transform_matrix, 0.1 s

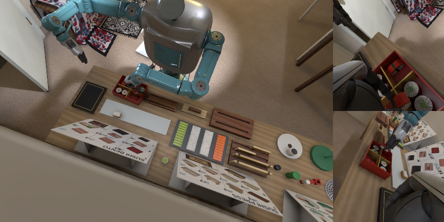R 448 -422 137, 0 0 -100, 35 94 0, 16, tips 15 25 125, 15 68 125, 7 43 74. L 462 -78 87, 0 19 -98, 0 98 19, 10, tips 15 -29 124, 15 -64 126, 7 -44 71. Base. Camera 879 235 969, -37 -9 -92, -39 92 7
right matrix: -0.937 0.349 0.000 0.448 0.349 0.937 -0.003 -0.422 -0.001 -0.003 -1.000 0.137; gripper: 0.016; thumb: 0.015 0.025 0.125; index: 0.015 0.068 0.125; middle: 0.007 0.043 0.074
left matrix: -1.000 0.001 -0.003 0.462 0.001 0.981 0.195 -0.078 0.003 0.195 -0.981 0.087; gripper: 0.010; thumb: 0.015 -0.029 0.124; index: 0.015 -0.064 0.126; middle: 0.007 -0.044 0.071
base: 0.000 0.000 0.000

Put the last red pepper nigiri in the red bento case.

right matrix: -0.937 0.349 0.001 0.448 0.349 0.937 -0.002 -0.422 -0.001 -0.001 -1.000 0.137; gripper: 0.015; thumb: 0.015 0.026 0.125; index: 0.015 0.067 0.125
left matrix: -1.000 0.001 -0.003 0.440 0.001 0.976 0.219 -0.124 0.003 0.219 -0.976 0.086; gripper: 0.007; thumb: 0.015 -0.031 0.124; index: 0.015 -0.062 0.125; middle: 0.006 -0.044 0.072
